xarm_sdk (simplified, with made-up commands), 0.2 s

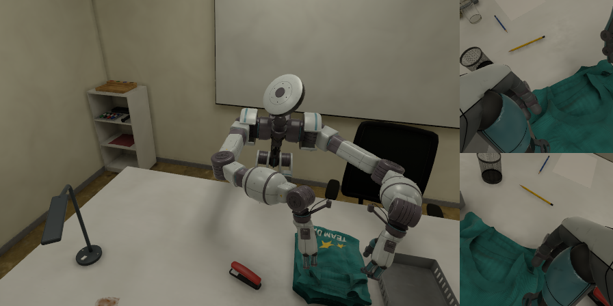R 890 151 172, -33 22 -92, 94 0 -33, 46, tips 22 25 153, 30 91 154, 6 92 154. L 895 360 174, -36 -15 -92, -93 17 34, 44, tips 21 -26 153, 30 -90 155, 6 -91 155. Base. Camera 1698 -54 1051, -86 -14 -49, -16 99 1
right.set_servo_cartesian([890.5, 151.4, 172.2, -160.0, -12.0, 85.5])
right.set_gripper_position(330)
right.move_thumb(21.5, 24.9, 152.9)
right.move_index(29.9, 91.2, 154.4)
right.move_middle(5.8, 92.0, 154.4)
left.set_servo_cartesian([894.7, 359.8, 174.0, 159.9, -11.4, -96.4])
left.set_gripper_position(316)
left.move_thumb(20.8, -25.8, 153.0)
left.move_index(30.0, -90.2, 154.6)
left.move_middle(5.7, -90.8, 154.5)
base.move(0.0, 0.0, 0.0)

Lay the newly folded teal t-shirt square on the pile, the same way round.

right.set_servo_cartesian([908.2, 155.7, 145.4, -159.8, -11.2, 85.7])
right.set_gripper_position(281)
right.move_thumb(21.6, 28.7, 152.9)
right.move_index(29.9, 88.7, 154.4)
right.move_middle(5.8, 90.6, 154.4)
left.set_servo_cartesian([905.2, 356.3, 150.8, 159.8, -10.9, -96.9])
left.set_gripper_position(318)
left.move_thumb(21.0, -26.2, 153.0)
left.move_index(29.9, -89.7, 154.6)
left.move_middle(5.7, -90.4, 154.4)
base.move(0.0, -0.1, 0.0)
